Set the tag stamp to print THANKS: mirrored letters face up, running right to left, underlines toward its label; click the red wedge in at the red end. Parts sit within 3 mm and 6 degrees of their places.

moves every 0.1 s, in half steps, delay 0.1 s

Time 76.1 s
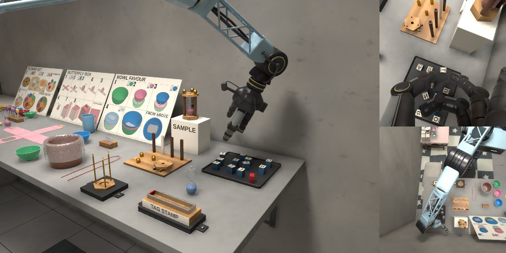C516 R534578488460590517530495595028t500473676i530626656m500525678r470475619e471462432

R503554508500502500500
R502558506
R502558503
R501552502500502500500
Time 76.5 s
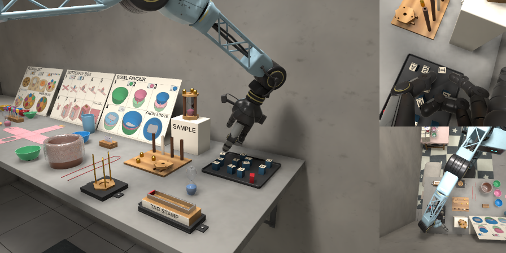C516 R535589489459590517530496595028t500473676i530626656m500525678r470475619e472471434

R498540504
R495528503
R488520503
R483510504
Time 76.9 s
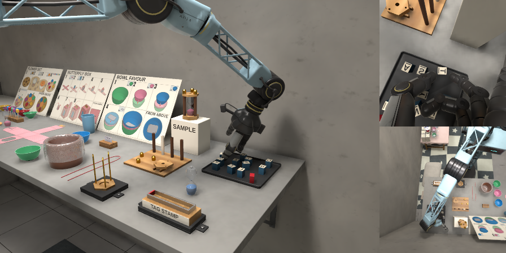C516 R534596490459590517531496595028t500473676i530626656m500525678r470475619e472478434

R484504505
R489502505
R492502503
hold
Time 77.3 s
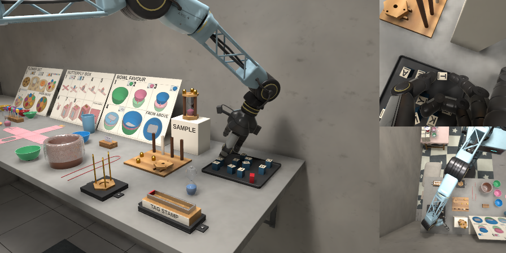C516 R531597491459590517531496595028t500473676i530626656m500525678r470475619e472475435

R498500501
hold
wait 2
Rt500506500m500494500
hold
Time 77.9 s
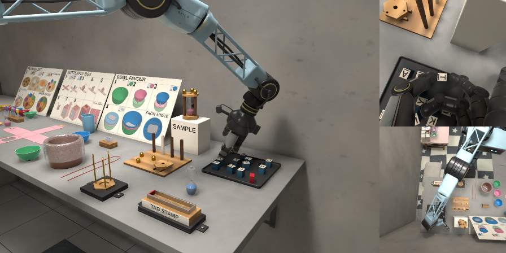C516 R531597491459590517531496595028t500473676i530626656m500525678r470475619e471475435

hold
hold
Rt500504499m500496500
Rt500505499m500494500
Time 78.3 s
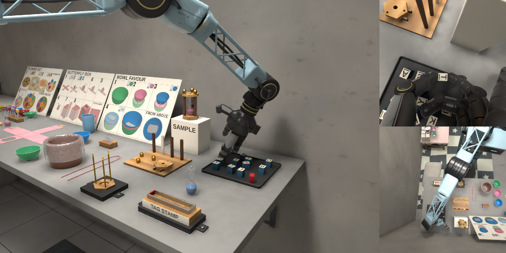C516 R531597491459590517531496595019t500478676i530626656m500521678r470475619e471475435

Rt500506498m500493499
Rt500506498m500491498
Rt500507498m500490497
Rt500507497m500489495
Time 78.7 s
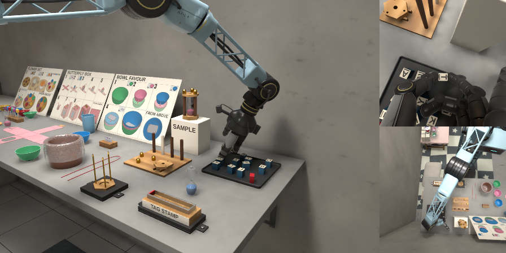C516 R531596491459590517531496595017t500479676i530626656m500520679r470475619e471475435

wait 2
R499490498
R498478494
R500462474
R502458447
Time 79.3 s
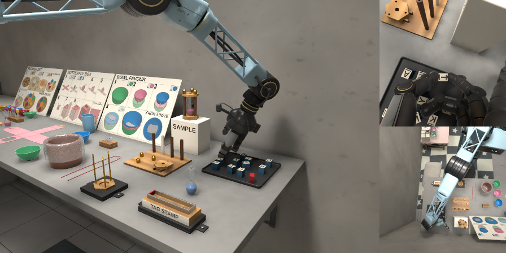C516 R531594491459590517531496595017t500479676i530626656m500520678r470475619e471472435

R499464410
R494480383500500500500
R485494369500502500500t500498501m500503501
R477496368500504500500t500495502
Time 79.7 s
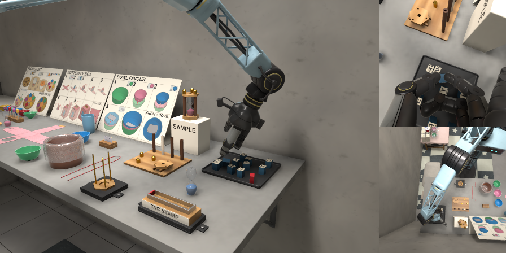C516 R530587474460590518531495595003t500484674i530626656m500511675r470475619e472459426

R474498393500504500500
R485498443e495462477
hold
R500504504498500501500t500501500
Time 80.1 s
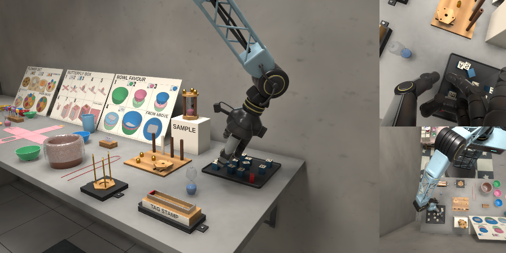C516 R526587453461590520534494594014t500481675i530626656m500518678r470475619e472448415

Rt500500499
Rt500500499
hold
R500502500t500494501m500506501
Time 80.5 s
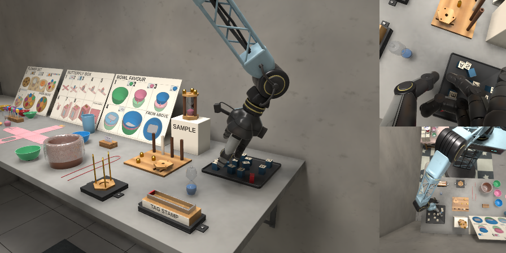C516 R526587454461590519534495594015t500480675i530626656m500518678r470475619e472448415

hold
hold
Rt500497500m500503500
hold
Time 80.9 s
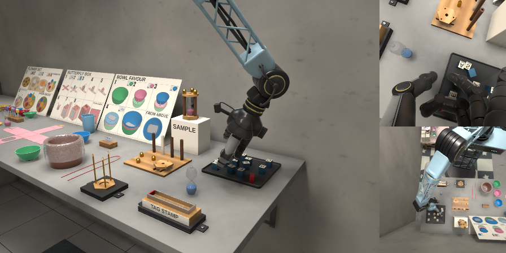C516 R526587453461590519534495594025t500475676i530626656m500523678r470475619e472448415

hold
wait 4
R507500515500498500500
R517496530500494500500
R527492547500488500500
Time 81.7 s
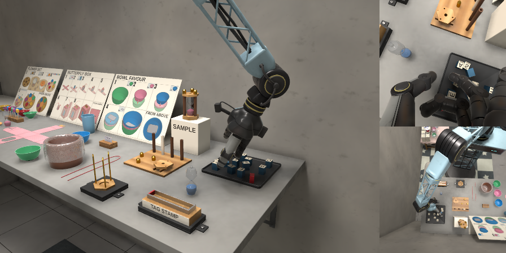C516 R527586455460590519533495594028t500473676i530626656m500525678r470475619e472448416

R537488557499484498500
R543480567499478498500
R545478573499472498500
R541486568500470500500
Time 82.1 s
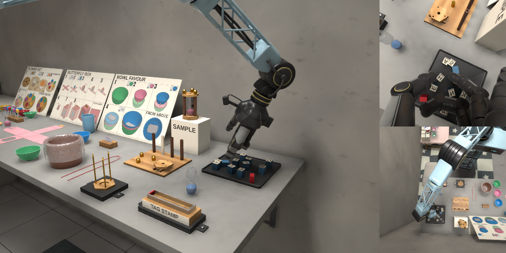C516 R535583467459590513520495598028t500473676i530626656m500525678r470475619e473457422

R534498557500472500500
R518512536499482498500
R506520520501490497500
R500518507
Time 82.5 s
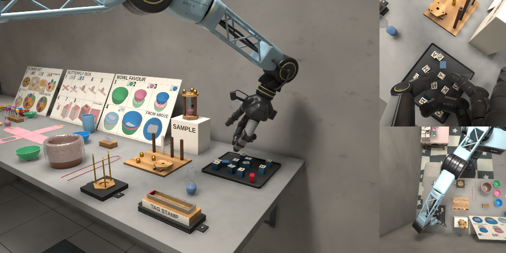C516 R540582477458590505504496600028t500473676i530626656m500525678r470475619e473472430

R501514502
R500508500500500500500
R500504500
hold
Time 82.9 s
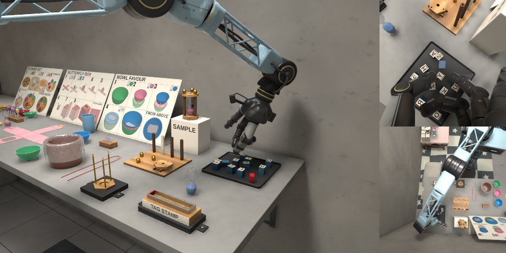C516 R540584478458591505503496600028t500473676i530626656m500525678r470475619e473475431

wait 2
R489520502
R481536503
R479546504
R489544505
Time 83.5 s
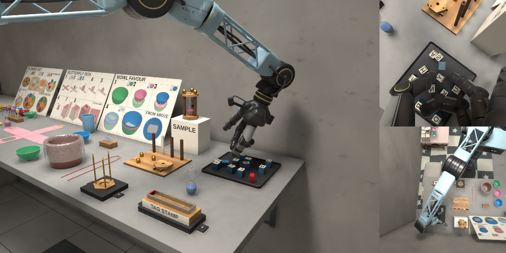C516 R538588478458591505503496600028t500473676i530626656m500525678r470475619e473475431

R494540502
R496534500
R491522501
R487516501
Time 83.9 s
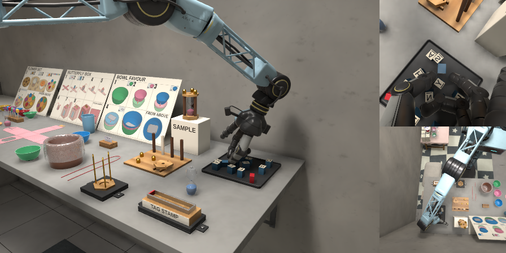C516 R536596478458591505503496600028t500473676i530626656m500525678r470475619e474479432

R487508501
R491504501
R494500499
hold
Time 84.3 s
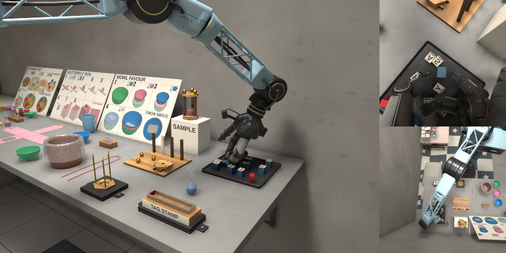C516 R534597479458591505503496600028t500473676i530626656m500525678r470475619e473478432

hold
hold
hold
R500508500
R500512500
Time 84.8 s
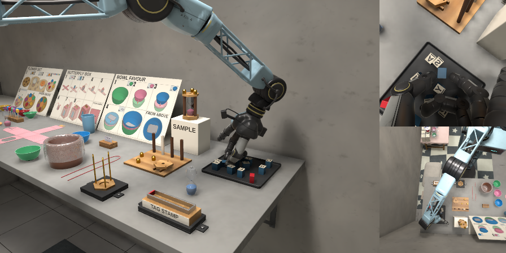C516 R534597478458591505503496600028t500473676i530626656m500525678r470475619e473477432

R498512501
R500502500
Rt500499501
Rt500498501
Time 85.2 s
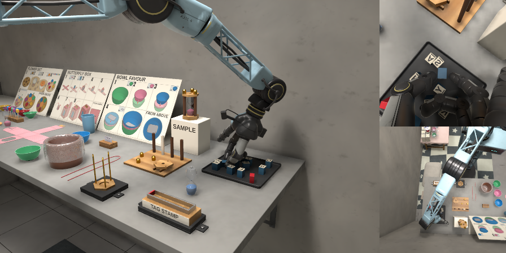C516 R534598478458591505503496600028t500474676i530626656m500525678r470475619e473478433

hold
Rt500498501
hold
Rt500505500m500494500
R499504503t500511499
Rt500517498
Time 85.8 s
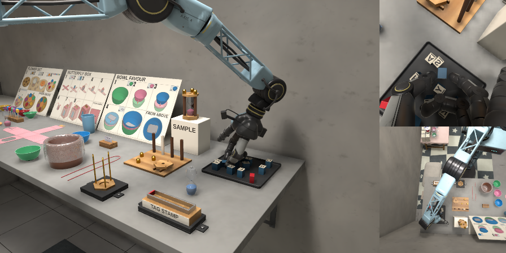C516 R534598478458591505503496600025t500474676i530626656m500523678r470475619e473477432

Rt500518498
R500502500t500515497m500495499
Rt500510497m500490497
Rt500503497m500484495
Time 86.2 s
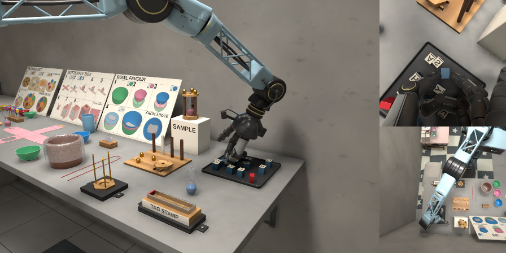C516 R534598478458591505503496600017t500486676i530626656m500526680r470475619e473477432

Rt500497497
R500504500t500492496m500483495
Rt500491495
Rt500492496m500488496
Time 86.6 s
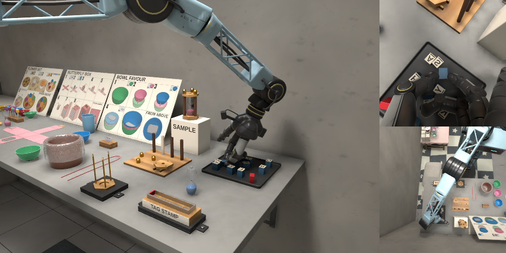C516 R534598478458591505503496600018t500478675i530626656m500519678r470475619e473477432

hold
hold
R500500500t500510504m500496499
R500494500t500510504m500497499
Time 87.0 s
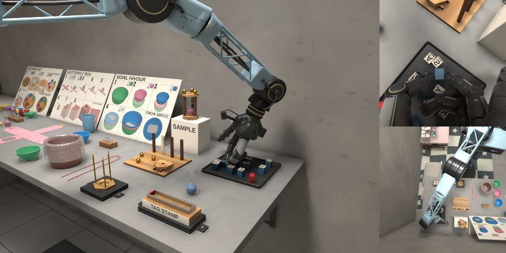C516 R534598478458591505503496600019t500470672i530626656m500512676r470475619e473477432

R500484500
R503466501t500507500m500494497
R504450502499500498500t500505499
R510442505500494486500t500504499
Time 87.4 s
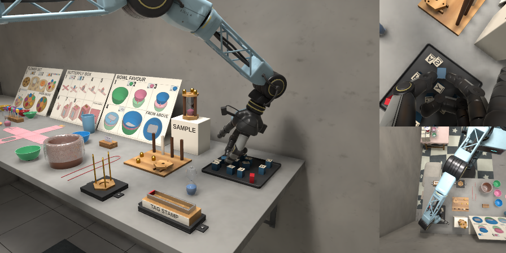C516 R534593479458591505503496600018t500475677i530626656m500516677r470475619e473474432

R514442507499488469500
R520450509499486458500
R523462509500484452500
R527474509503482448500
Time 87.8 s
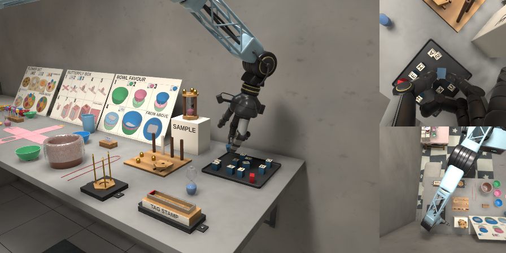C516 R538582480479598503494496600018t500475677i530626656m500516677r470475619e467456434

R530482509504480447500
R530488509507480448500
R533496510509480447500
R533504510511482448500
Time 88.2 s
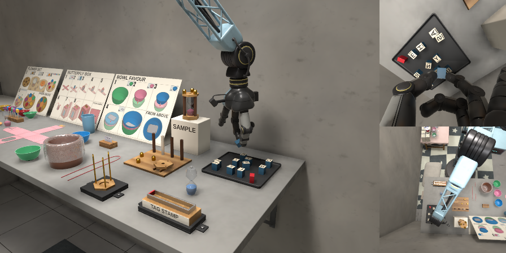C516 R545578482513599506479496598018t500475677i530626656m500516677r470475619e458438437

R531510508511482448500
R529520508514482448500
R528526506515482450500
R525542503516482454500
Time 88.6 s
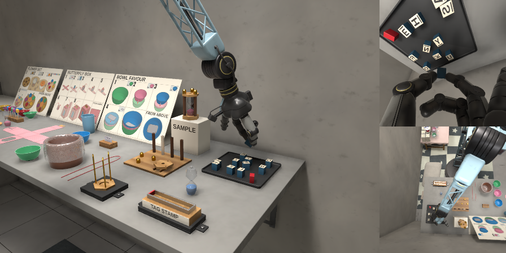C516 R552580485545587519466498594018t500475677i530626656m500516677r470475619e453433440

R524554504516484459500
R517562504512490471500e522546505
R508558502e518540505
R504544500
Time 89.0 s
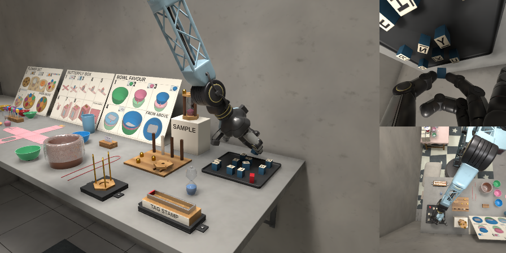C516 R556590486561573531457498590018t500475677i530626656m500516677r470475619e457441442

R502534499
R502522499
R500514500
hold
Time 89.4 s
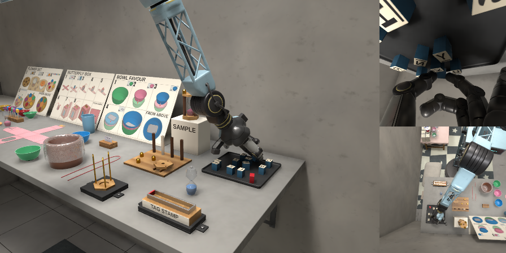C516 R556596486562572531457498590018t500475677i530626656m500516677r470475619e459447444

hold
hold
R500504500
R500508500
R500510500
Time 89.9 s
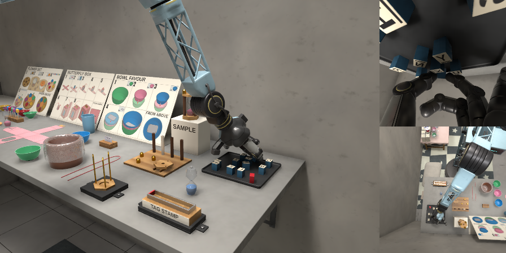C516 R556596486562572531457498590018t500475677i530626656m500516677r470475619e459448444

R500502500
hold
hold
hold
